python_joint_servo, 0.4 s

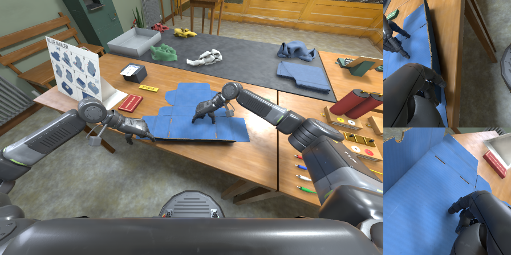R joints 63 30 -69 80 93 -64 -50, 494 -56 14, 0 3 -100, 2 100 3, 67, tips 15 -11 123, 15 98 126, 6 44 74, -10 40 66, -21 39 60. L joints 38 63 -43 118 89 -70 -39, 356 218 52, -1 7 -100, -16 99 7, 55, tips 15 1 125, 15 -94 125, 6 -44 75, -10 -40 67, -21 -39 60. Torso joints 289. Base. Head 0 53. Camera 84 0 549, 57 0 -82, 0 -100 0
right.servo_j([1.108, 0.519, -1.210, 1.396, 1.624, -1.110, -0.873])
right.gripper.move(0.067)
right.move_thumb(0.015, -0.011, 0.123)
right.move_index(0.015, 0.098, 0.126)
right.move_middle(0.006, 0.044, 0.074)
right.move_ring(-0.010, 0.040, 0.066)
right.move_little(-0.021, 0.039, 0.060)
left.servo_j([0.669, 1.092, -0.753, 2.059, 1.554, -1.228, -0.679])
left.gripper.move(0.055)
left.move_thumb(0.015, 0.001, 0.125)
left.move_index(0.015, -0.094, 0.125)
left.move_middle(0.006, -0.044, 0.075)
left.move_ring(-0.010, -0.040, 0.067)
left.move_little(-0.021, -0.039, 0.060)
torso.move(0.289)
base.move(0.000, 0.000, 0.000)
head.move(0.002, 0.919)

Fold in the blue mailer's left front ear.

right.servo_j([1.103, 0.513, -1.226, 1.390, 1.601, -1.103, -0.855])
right.gripper.move(0.052)
right.move_thumb(0.019, -0.009, 0.123)
right.move_index(0.013, 0.095, 0.126)
right.move_middle(0.006, 0.043, 0.075)
left.servo_j([0.810, 0.926, -0.783, 1.904, 1.524, -1.336, -0.667])
base.move(0.000, 0.000, -0.001)
head.move(0.004, 0.917)
